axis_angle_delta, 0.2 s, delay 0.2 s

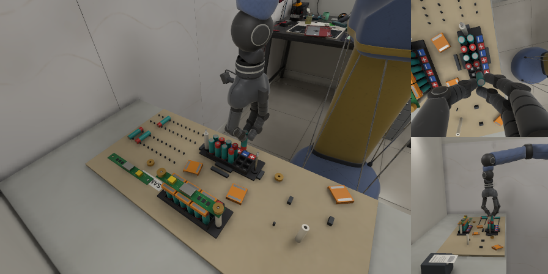R 726 -428 149, -5 3 -100, -91 41 5, 2, tips 0 -15 176, 15 17 179, -15 4 175. Base. Camera 1147 -312 529, -64 -37 -67, -46 88 -5

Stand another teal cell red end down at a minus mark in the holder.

position: 0.1 0.0 -3.7; rotation: -0.07 0.67 0.74 1.2; gripper: 0.0; thumb: 0.0 0.7 -0.3; index: 0.0 -1.3 -0.5; middle: 0.0 0.0 0.0
base: 0.0 0.0 0.0
